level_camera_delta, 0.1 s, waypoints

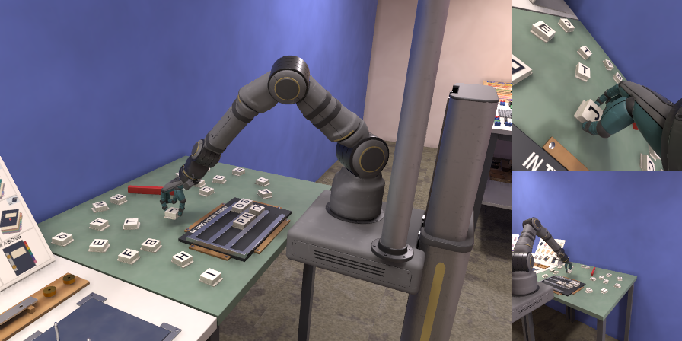R -222 543 1082, 1 100 0, -91 1 40, 18, tips 12 18 104, 14 60 105, 5 37 58. Base. Camera 587, 1 35 93, 100 -3 0

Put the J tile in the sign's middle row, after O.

R612487555500584500485t502508499i500491499m500500497 B499500500
